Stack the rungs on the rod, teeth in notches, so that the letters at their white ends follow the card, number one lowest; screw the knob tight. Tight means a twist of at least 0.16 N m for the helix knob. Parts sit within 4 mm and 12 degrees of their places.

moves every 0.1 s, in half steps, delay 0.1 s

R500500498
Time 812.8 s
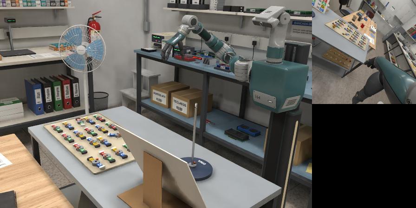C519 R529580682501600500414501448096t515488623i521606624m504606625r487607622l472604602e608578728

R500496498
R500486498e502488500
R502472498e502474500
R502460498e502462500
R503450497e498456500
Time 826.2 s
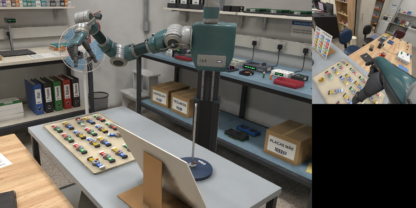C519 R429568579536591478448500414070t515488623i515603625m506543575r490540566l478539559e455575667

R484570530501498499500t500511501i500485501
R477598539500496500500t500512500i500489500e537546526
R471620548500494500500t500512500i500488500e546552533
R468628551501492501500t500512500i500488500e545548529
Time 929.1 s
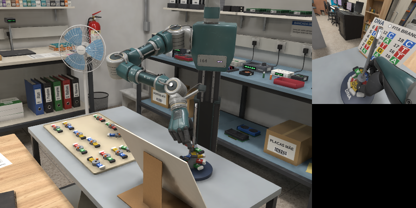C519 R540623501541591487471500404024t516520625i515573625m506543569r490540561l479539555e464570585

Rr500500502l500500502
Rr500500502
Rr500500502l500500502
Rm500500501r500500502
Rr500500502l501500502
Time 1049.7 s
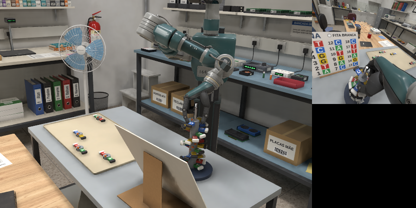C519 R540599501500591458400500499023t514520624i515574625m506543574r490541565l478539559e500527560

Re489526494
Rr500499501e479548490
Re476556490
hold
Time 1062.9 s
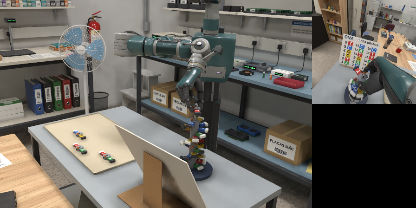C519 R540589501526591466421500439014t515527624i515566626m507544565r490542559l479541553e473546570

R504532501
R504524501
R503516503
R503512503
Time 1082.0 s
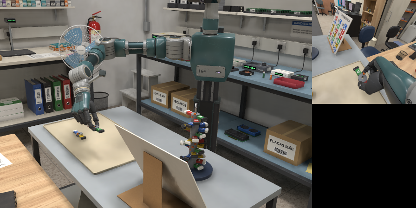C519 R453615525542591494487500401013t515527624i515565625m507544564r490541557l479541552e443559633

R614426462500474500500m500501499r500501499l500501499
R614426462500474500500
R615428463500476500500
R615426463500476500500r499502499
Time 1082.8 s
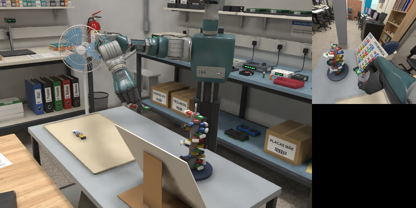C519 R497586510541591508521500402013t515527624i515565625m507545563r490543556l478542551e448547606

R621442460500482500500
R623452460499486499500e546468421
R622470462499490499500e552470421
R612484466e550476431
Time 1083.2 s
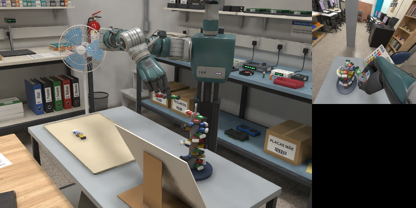C519 R521575502540591513533500405013t515527624i515565625m507545563r490543556l478542551e458540590

R585498475500498500500
R555498485
R526500495
hold
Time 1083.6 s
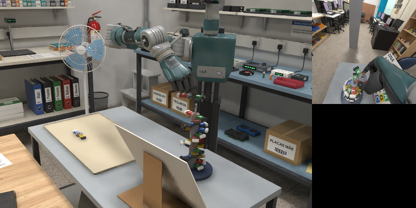C519 R536574497540591514534500406013t515527624i515565625m507545563r490543556l478542551e464538582

hold
hold
hold
hold
hold
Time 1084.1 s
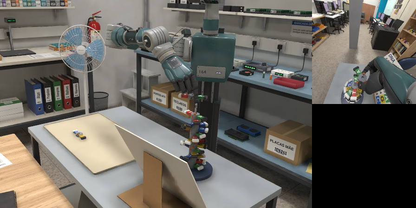C519 R536574497540591514534500406013t515527624i515565625m507545563r490543556l478542551e464539582

R504500501
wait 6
R507502507t502513496
R511506511
R517510517
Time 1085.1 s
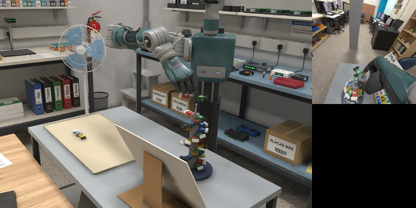C519 R537575497540591514534500406013t516527624i515566625m507545563r490543556l478542551e463539582

R518514519
R515516516
R511516511
R507512507
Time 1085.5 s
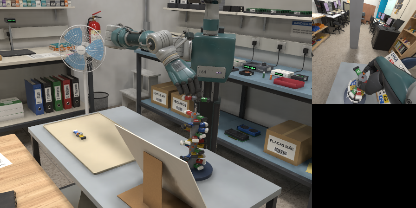C519 R540578500540591514534499406013t516527624i515566625m507545563r490543556l478542551e463539583

R506508503
R504506501
R504506501
R503506503
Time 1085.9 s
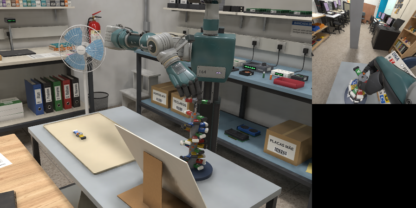C519 R540580500540591514534500406013t516527624i515566625m507545563r490543556l478542551e463540583

R501506501
hold
hold
hold
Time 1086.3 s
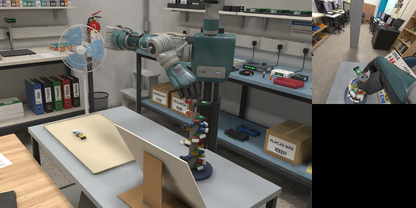C519 R540581500540591514534500406013t516527624i515566625m507545563r490543556l478542551e462540583

R503522503
R503542503e499510499
R503538503e499510499
R504512501
hold
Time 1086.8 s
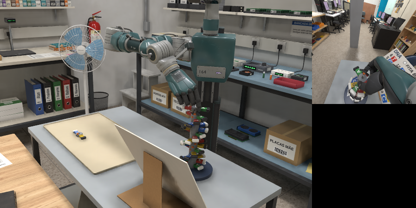C519 R540587500540591514534500406013t516527624i515566625m507545563r490543556l478542551e462542583

hold
R501504501
R501510501500498500500
R501512501
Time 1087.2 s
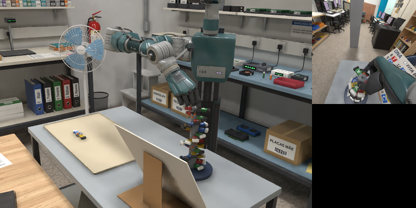C519 R540587500540591514534500406013t516527624i515566625m507545563r490543556l478542551e462543583

R504510501t500510498i501491498
R504506501t500503499i500497499
Rt500499500i500501500
Rt500499500i500501500
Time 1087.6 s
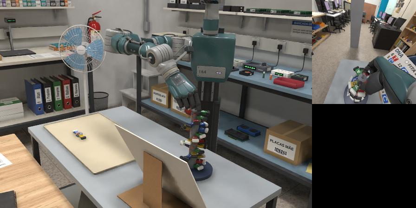C519 R540589500540591514535500406015t515526624i515566625m507545563r490543556l478542551e462543583

Rt500498500i500502500
Rt500498500i500502500
Rt500495500i500505500m500499502r500499501l500499501
Ri500505500m500499505l500500503
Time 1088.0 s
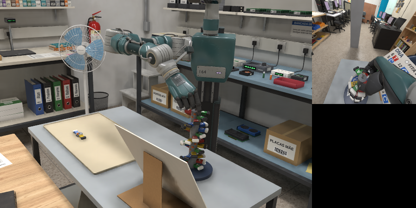C519 R540589500540591515535500406018t515524624i515569625m507545563r490543556l478542551e462543583

Rm500500506r500498506l501498505
Rm499500506r500499504l500499503
Rm499499505r500499506l501498505
Rm500499504r500499505
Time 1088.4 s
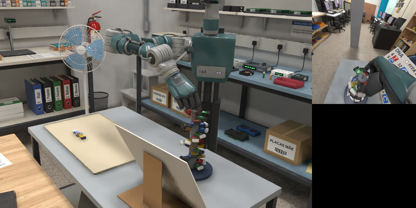C519 R540589500540591515535500406024t515520624i515574625m506544570r490541561l478540556e462543582

Rm500500502
Rm500500502l500500501
Rr500500501
hold
R499490501
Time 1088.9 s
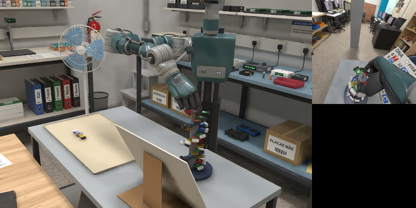C519 R540589500540591515535500406023t515520624i515574625m506543574r490540566l478539559e462543582

R492476497
R469460491
R438454485
R410466493
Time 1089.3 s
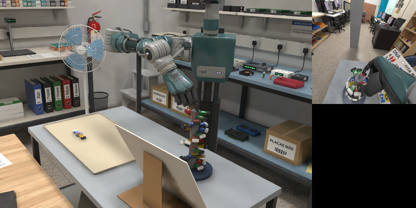C519 R534583498540591514535500406024t515520624i515574625m506543574r490540566l478539559e461543584

R395494516e466514545
R392522544501504501500e453520569
R390536565501508501500e447524589
R390546577500514500500e447530603
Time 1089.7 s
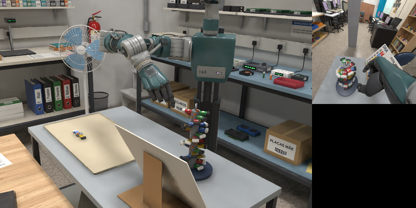C519 R512585505540591514532500405024t515520624i515574625m506543574r490540566l478539559e452546597

R389550578500518500500
R389550578499522501500
R390550577501524501500
R390550580501524501500
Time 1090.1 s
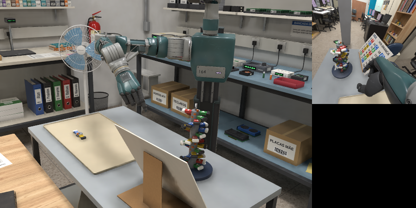C519 R489595520542591507518499402024t515520624i515574625m506543574r490540566l478539559e444553621

R389550578501524501500
R389550578500524500500
R390548577500524500500
R390548577500524500500
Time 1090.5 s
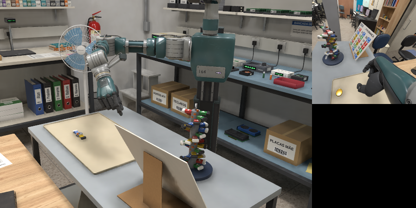C519 R467605535543590500502499400024t515520624i515574625m506543574r490540566l478539559e443558642

R389548578501524501500
R390550580501524501500
R390548580501524501500
R392548578500522500500
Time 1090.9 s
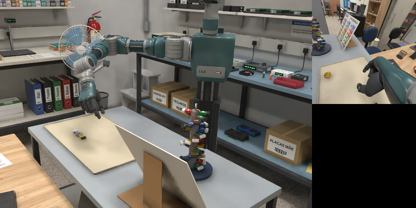C519 R444615550542591493485500401024t515520624i515574625m506543574r490540566l478539559e446558657

R390548577500518500500
R400554570500514500500
R420566556501508501500
R447566538500504503500
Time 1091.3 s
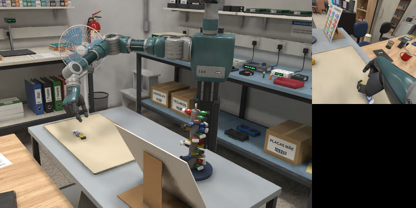C519 R424626564541590489475500403024t515520624i515574625m506543574r490540566l478539559e447558661

R476558518
R496538507
R504516501
hold
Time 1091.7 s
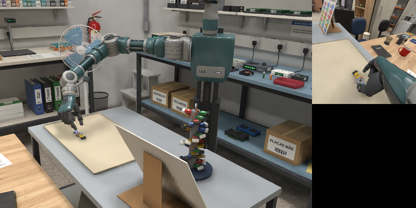C519 R420635566540591489474500403024t515520624i515574625m506543574r490540566l478539559e446559659

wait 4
R503496500
hold
hold
hold
R506508500t500501500i500498500
R506520500t500506499i501493499m500500499r500500499l501500499
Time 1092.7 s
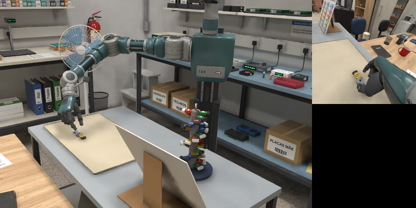C519 R420635566540591489474500403023t515520624i515574625m506543574r490540566l478539559e446559658

R506534500t500501500i500498500m500501500r500500501l501500500
R504538499t500506499i500494499m500500499r500500499l500500499
R503530500t500498501i500502501m500500501r500500501l500500501
R504516501t500500501i500499500
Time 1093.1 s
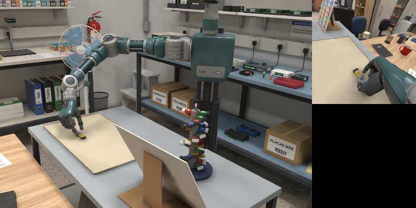C519 R421642566541591489474500403016t515525624i515568625m506544573r490540565l479539559e445560655

R504506501t500502500i500496500
Rt500505500
Rt500505500i500496500
Rt500501500i500499500
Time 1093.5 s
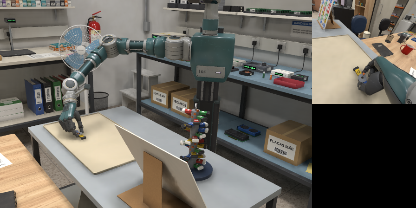C519 R421643566540591489474500403014t515526625i515567626m506543574r490540566l479539560e445560654

Rt500506498i500494498m500500498r500500498l500500499
Rt500511497i501489497m500500497r500500497l501500497
Rt501512497i502488497m500500497r500500497
R503496503t501512497i502488497m500500497r500500497l501501497
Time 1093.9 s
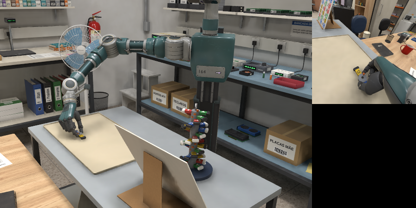C519 R421644566540591489474500403013t515527624i516565625m506544572r490540564l479539557e445560654

R503484503m500500497r500500497
R504468501m500500497r500500497l500500498
R514438494m500500497r500500497l500500498
R530412485500498500500
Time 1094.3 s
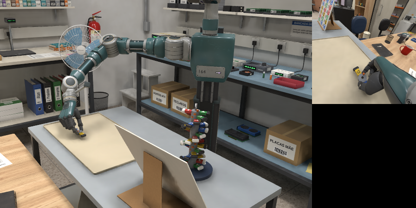C519 R421638565540591489474500403013t515527624i516565625m506544568r490540560l479540554e446559657

R561406468500490500500m500500497r500501497l500501498
R588416450500482500500
R608428436501474499500m500500497r500501498l500501498
R612432432501466499500
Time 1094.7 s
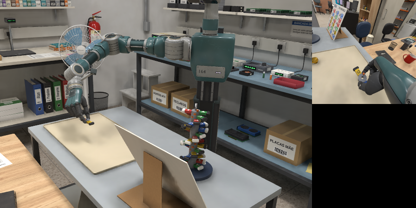C519 R436621557541591493485500401013t515527624i516565625m506544565r490541557l478541552e446558659

R614436430500460500500
R615436429499456499500t502512497m500501499r500501499l500501499
R617434430499454499500
R617434430500454500500
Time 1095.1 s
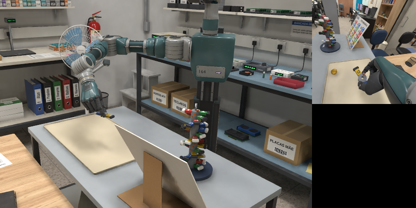C519 R459608543542591506514500401013t515527624i516565625m506544563r490542556l478542551e443559645

R615436432500454500500r499501499
R618436432500454500500
R617436433500456500500
R618434432499456499500
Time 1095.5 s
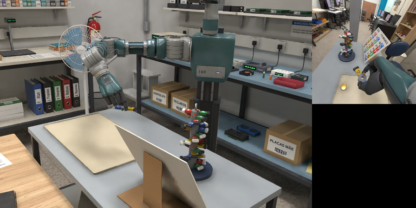C519 R481596529537591519544500410013t516527624i516565625m506545563r490542556l478542551e444558623

R617434433499456499500
R618436432500454500500e548450369
R617436433500456500500e559446369
R618436435500460500500e572454373
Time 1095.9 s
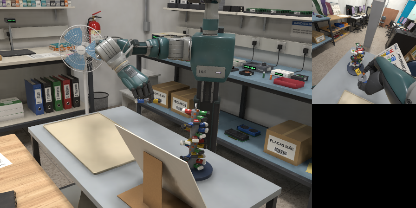C519 R504583516530591529570500428013t516527624i516565625m506545563r490542556l478542551e452550596

R621448435500468500500e582476381
R621454432499476499500e589478391
R619472433499484499500e593482401
R611486439500490500500e591490416
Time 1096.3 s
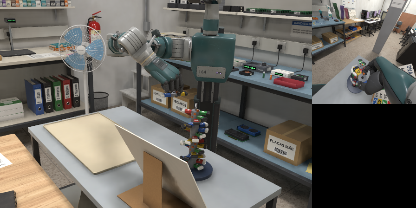C519 R527574502525590534582499442013t516527624i516565625m506545563r490542556l478542551e469546574

R585498456e571494441
R557500472
R526502489
hold
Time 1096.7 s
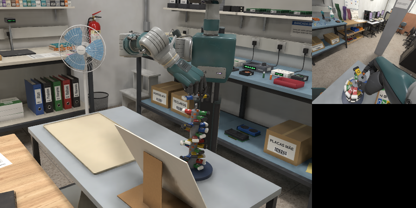C519 R540574495524591535583500444013t516527624i516565625m506545563r490542556l478542551e480545566

hold
hold
hold
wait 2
R503500503
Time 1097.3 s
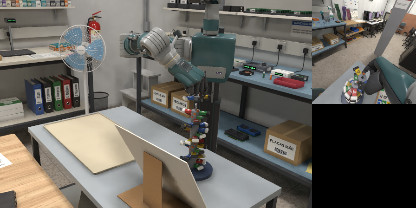C519 R539574495524591535583500444013t516527624i516565625m506545563r490542556l478542551e480545566

hold
hold
R503500503
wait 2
R503502509
R504506513
R504510521
R505512523
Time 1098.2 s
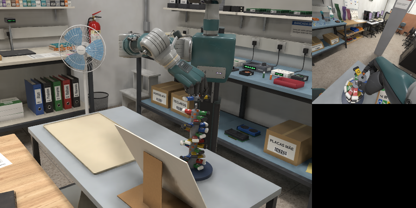C519 R540575496524591535583500444013t516527624i516565625m506545563r490542556l478542551e478546567

R504514521
R506514514
R504512507
R504510504
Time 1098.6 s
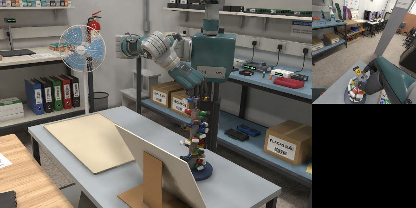C519 R540578500524591535583500444013t516527624i516565625m506545563r490542556l478542551e475547569

R503508503
R503506503
R501506501
hold
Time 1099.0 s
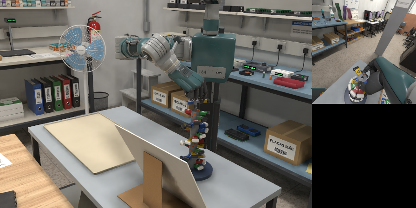C519 R540580500524591535583500444013t516527624i516565625m506545563r490542556l478542551e475548569

R504502501
R504500501
hold
hold
R503518503
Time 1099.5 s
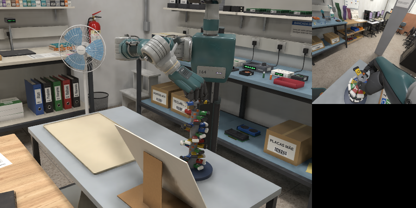C519 R540581500524591535583500444013t516527624i516565625m506545563r490542556l478542551e475548569

R503534503
R501532501
R501512501
hold
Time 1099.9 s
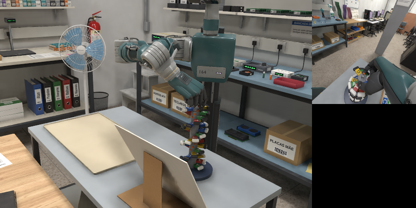C519 R540586500524590535583500444013t516527624i516565625m506545563r490542556l478542551e474551569

hold
hold
R503502503t500512497r500501500
Rt500509498i501491498
Rt500503499i500497499r500500499
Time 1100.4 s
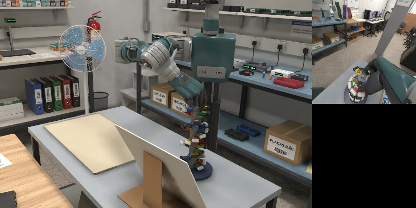C519 R540586500524591535583500444013t515527624i516565625m506545563r490543556l478542551e474551569

Rt500499500i500501500r500499500
Rt500499500i500501500
R503500500t500498500i500502500
Rt500498500i500502500
Rt500495500i500505500m500500502r500500501l500499501
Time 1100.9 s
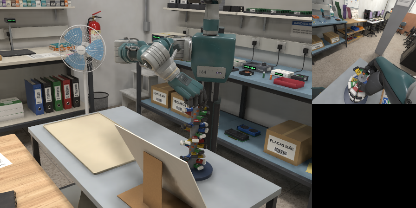C519 R540586500524591535583500444017t515524624i515568625m506545563r490542556l478542551e474551569

Rt500496500i500505500m500499506r500500504
Rr500499503l501498505
R503498503m500500506r500499506l501499503
Rm500500506l501499506e503492497
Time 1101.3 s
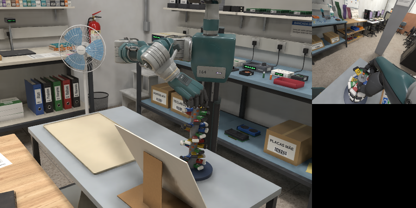C519 R540586500524591535583500444023t515520624i515573625m506544569r490541560l478540554e474551569

Rr500500504
Rr500500502l500499504
Rr500500502
hold
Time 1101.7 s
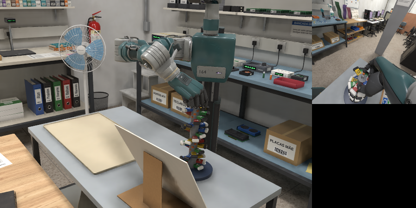C519 R540586500524591535583500444023t515520624i515573625m506544574r490541565l478539560e474550569

hold
R500486497t500498500i500502500r500499501
R494472489
R479458467
R464456449
